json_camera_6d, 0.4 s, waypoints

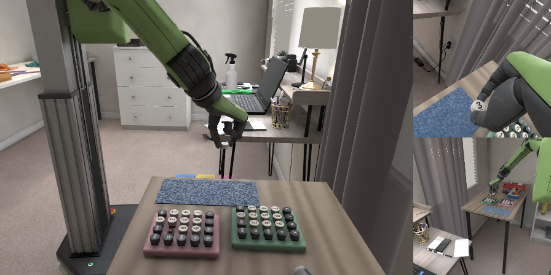R 45 12 708, -6 87 49, 94 -12 33, 7, tips 15 32 124, 16 62 125, 6 45 63, -10 42 57. Base. Camera 434, 1 -93 -37
{"arm": {"position": [0.045, 0.012, 0.708], "rotation": [-0.347, -0.478, 0.807, 0.936, -0.124, 0.329], "gripper": 0.007, "thumb": [0.015, 0.032, 0.124], "index": [0.016, 0.062, 0.125], "middle": [0.006, 0.045, 0.063], "ring": [-0.010, 0.042, 0.057]}, "base": [0.000, 0.000, 0.000]}

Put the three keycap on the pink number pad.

{"arm": {"position": [0.012, 0.071, 0.671], "rotation": [0.021, -0.525, 0.851, 0.999, 0.036, -0.002], "gripper": 0.000, "thumb": [0.017, 0.039, 0.122], "index": [0.017, 0.055, 0.123], "middle": [0.006, 0.045, 0.063], "ring": [-0.010, 0.042, 0.057]}, "base": [0.000, 0.000, 0.000]}
